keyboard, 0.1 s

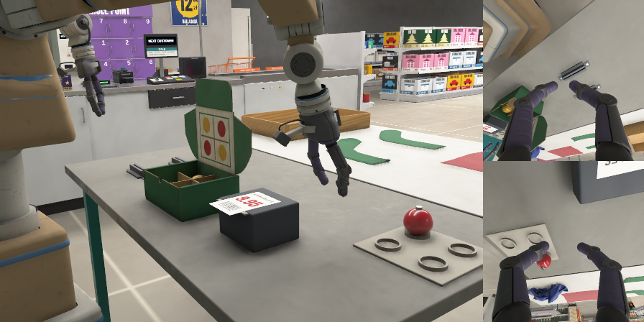R 161 245 791, 25 95 15, -35 -6 94, 46, tips 0 -32 146, 0 30 147. L -403 157 1249, 17 98 1, -4 0 100, 18, tips 0 17 146, 0 -17 147. Base. Camera 358, -1 24 97, 100 3 0

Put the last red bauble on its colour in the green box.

R> d23 f3 s4 i1 q3 l2 x1 L> x1
